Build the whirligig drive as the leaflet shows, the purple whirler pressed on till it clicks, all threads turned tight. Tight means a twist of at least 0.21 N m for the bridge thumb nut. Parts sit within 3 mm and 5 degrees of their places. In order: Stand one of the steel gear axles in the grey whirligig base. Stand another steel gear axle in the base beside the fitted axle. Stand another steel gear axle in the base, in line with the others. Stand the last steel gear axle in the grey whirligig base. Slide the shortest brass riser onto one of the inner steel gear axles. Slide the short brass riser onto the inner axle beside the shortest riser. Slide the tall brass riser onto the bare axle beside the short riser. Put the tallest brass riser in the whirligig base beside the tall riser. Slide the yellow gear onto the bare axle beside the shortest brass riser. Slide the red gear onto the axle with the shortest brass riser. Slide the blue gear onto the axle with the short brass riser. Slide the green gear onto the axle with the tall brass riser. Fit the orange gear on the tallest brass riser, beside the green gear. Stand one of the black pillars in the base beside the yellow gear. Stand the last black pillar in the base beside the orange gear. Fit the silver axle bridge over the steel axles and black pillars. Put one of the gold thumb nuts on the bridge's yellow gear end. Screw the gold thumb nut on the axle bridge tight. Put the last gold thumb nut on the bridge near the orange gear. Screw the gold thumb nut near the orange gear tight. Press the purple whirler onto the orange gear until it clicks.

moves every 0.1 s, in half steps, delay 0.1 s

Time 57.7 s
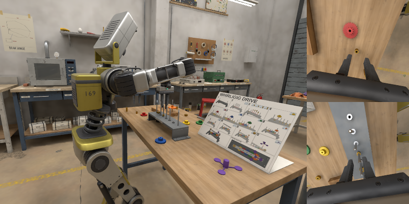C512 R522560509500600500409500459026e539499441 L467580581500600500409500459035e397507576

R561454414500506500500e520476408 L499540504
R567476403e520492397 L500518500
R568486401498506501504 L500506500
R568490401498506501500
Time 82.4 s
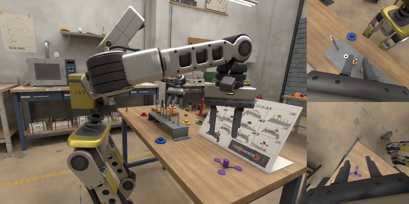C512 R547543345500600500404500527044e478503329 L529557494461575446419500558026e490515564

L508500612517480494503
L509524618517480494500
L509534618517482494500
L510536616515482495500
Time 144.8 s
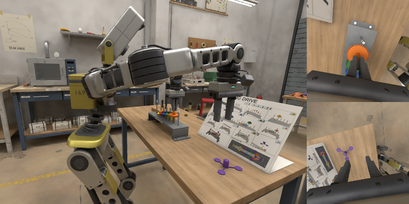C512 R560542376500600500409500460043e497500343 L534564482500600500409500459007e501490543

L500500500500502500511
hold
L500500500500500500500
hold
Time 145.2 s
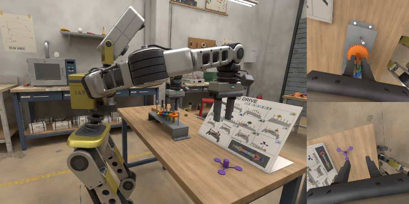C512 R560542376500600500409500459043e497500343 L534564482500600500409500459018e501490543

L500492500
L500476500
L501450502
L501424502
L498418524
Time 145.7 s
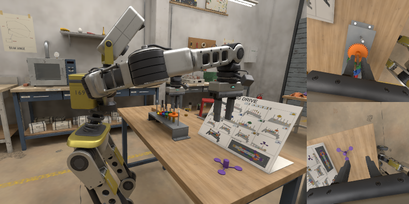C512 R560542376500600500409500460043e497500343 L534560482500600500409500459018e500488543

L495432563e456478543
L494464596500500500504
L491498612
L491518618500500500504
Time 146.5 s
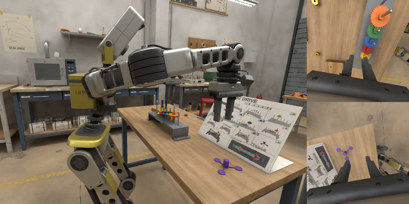C512 R560542376500600500409500460043e497500343 L532549520500600499409500459024e477492568

L492524620
L492522620
L492522620
L492522620501500502504
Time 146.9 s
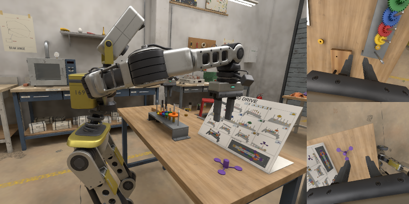C512 R560542376500600500409500460043e497500343 L530554547501600500409500459028e464502576

L492522620
L492522620e475512507
L492522620
L494522619501500497504
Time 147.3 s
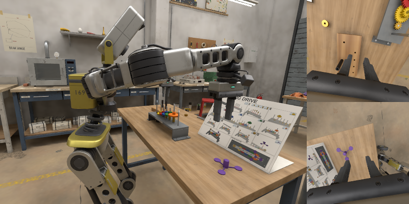C512 R560542376500600500409500460043e497500343 L528559573499600499409499459032e457507579

L493524622
L495520615
L496518601
L498514582
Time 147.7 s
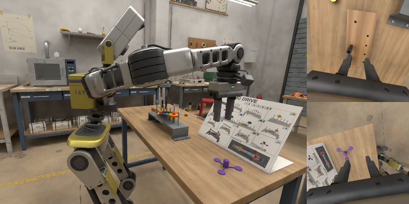C512 R560542376500600500409500460043e497500343 L526564600500600499409500459036e457509579

L501508555502500499500
L502504529
L502500512
hold
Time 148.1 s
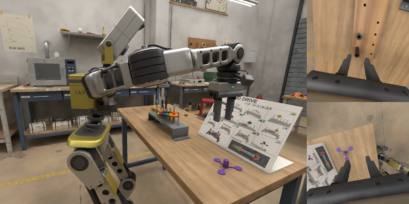C512 R560542376500600500409500460043e497500343 L525566612500600499409500459036e462509578

L502500499
hold
hold
L500514500
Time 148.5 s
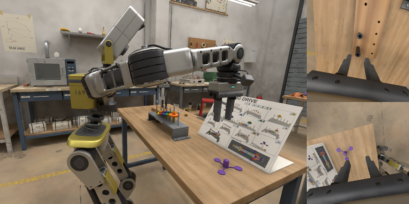C512 R560542376500600500409500460043e497500343 L526566613500600500409500459036e462509578

L500532500
L500548500
L500554500
L500546500
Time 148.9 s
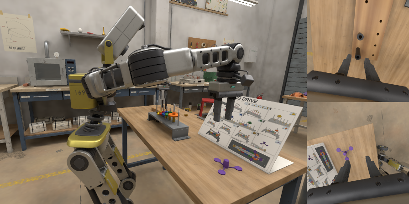C512 R560542376500600500409500460043e497500343 L526573613500600500409500459036e463510578

L500534500
L500524500
L500516500
hold
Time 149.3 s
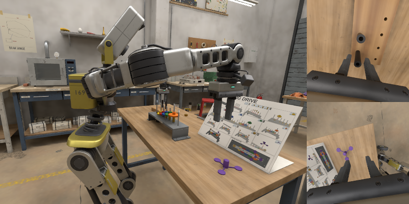C512 R560542376500600500409500459043e497500343 L526581613500600500409500459036e464513578

L500502500
L500500500500500500464
hold
hold
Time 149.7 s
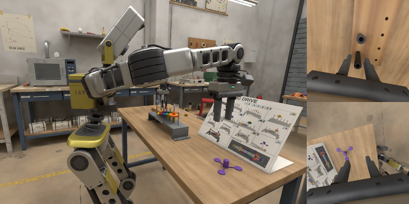C512 R560542376500600500409500460043e497500343 L526582613500600500409500459021e464513578

hold
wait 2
L500484500
L500464500
L501436496
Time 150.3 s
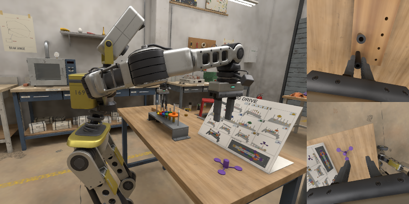C512 R560542376500600500409500460043e497500343 L526581613500600500409500459017e464513578

L497416486
L490408461
L483412436
L478432410
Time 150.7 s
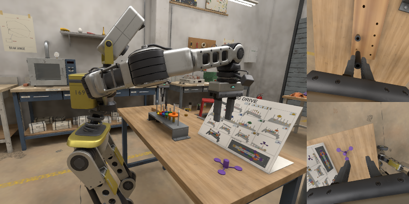C512 R560542376500600500409500460043e497500343 L525564609501600500409501459017e459510579

L476456392
L473470384
L472476382
L474478380
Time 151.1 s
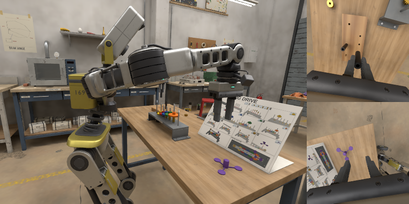C512 R560542376500600500409500460043e497500343 L520552587501600501409501459017e449512581

L474478380
L474478380
L472478382
L475480390e519476495
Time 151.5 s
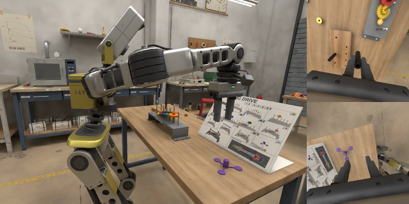C512 R560542376500600500409500460043e497500343 L514547562501600501409501459017e447513581

L478484404e521468494
L483488430e519476495
L490494455
L496498478
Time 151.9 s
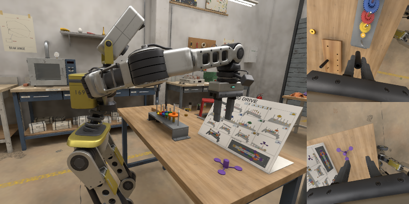C512 R560542376500600500409500459043e497500343 L509543542501600501409501459017e451508580

hold
L499500498
hold
L499502498
L503506490
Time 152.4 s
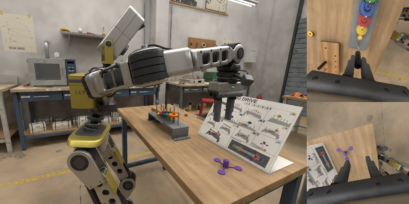C512 R560542376500600500409500459043e497500343 L508543539500600500409500459017e452507580

L507512483
L505516485
L504518492
L501518497
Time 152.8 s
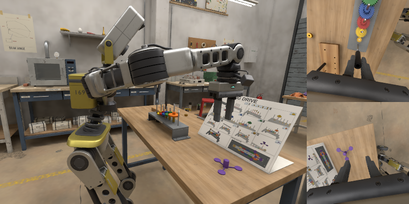C512 R560542376500600500409500460043e497500343 L509545536500600500409500459017e454506580

L500518500
L500518500
L500516500
L500510500
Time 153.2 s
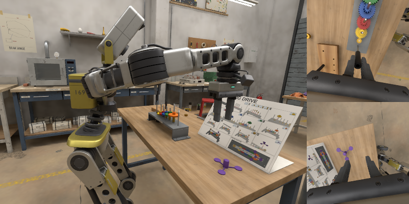C512 R560542376500600500409500460043e497500343 L509549536500600500409500459017e454507580

hold
hold
hold
L500516500
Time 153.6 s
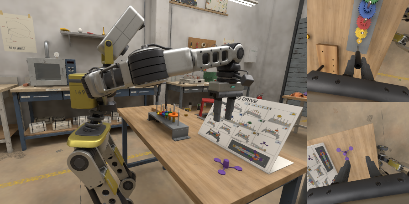C512 R560542376500600500409500460043e497500343 L509550536500600500409500459017e453508580

L500536500
L500556500
L500568500
L500570500
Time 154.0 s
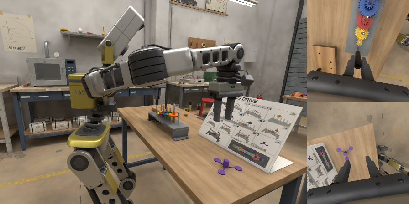C512 R560542376500600500409500460043e497500343 L509558536500600500409500459017e453510580

L500564500
L500548500
L500530500
L500514500
